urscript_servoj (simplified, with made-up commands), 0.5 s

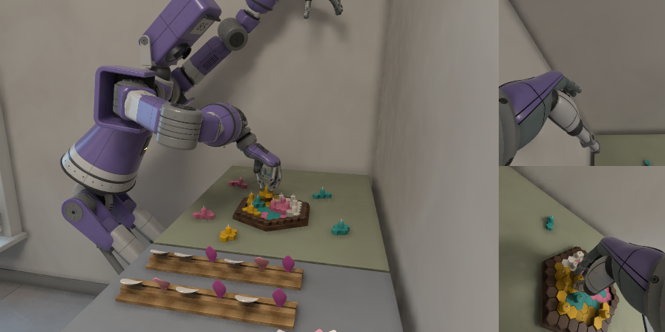R joints 112 55 -95 133 41 -85 92, 469 -159 873, 0 0 -100, 99 -17 0, 8, tips 15 33 124, 24 56 126, 7 56 125, -11 42 60. L joints 157 6 -40 29 42 -98 30, 634 136 1399, 22 -21 -95, -96 -22 -18, 96, tips 15 12 123, 21 -106 124, 4 -106 125, -13 -107 122. Torso joints 370. Base. Camera 507 -1271 1251, -8 96 -27, 100 9 1
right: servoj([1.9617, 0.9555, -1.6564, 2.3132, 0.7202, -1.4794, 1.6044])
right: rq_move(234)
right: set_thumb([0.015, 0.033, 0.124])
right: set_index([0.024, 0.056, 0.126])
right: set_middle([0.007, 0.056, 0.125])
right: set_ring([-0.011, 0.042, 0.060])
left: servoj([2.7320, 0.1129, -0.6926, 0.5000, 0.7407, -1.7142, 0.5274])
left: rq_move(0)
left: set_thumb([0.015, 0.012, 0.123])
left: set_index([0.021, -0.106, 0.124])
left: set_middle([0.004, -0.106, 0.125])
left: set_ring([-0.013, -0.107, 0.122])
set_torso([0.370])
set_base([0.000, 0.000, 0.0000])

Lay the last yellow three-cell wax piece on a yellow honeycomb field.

right: servoj([1.9318, 0.9489, -1.6682, 2.2948, 0.6916, -1.4623, 1.6080])
right: rq_move(255)
right: set_thumb([0.017, 0.040, 0.122])
right: set_index([0.023, 0.052, 0.125])
right: set_middle([0.006, 0.054, 0.124])
right: set_ring([-0.010, 0.042, 0.059])
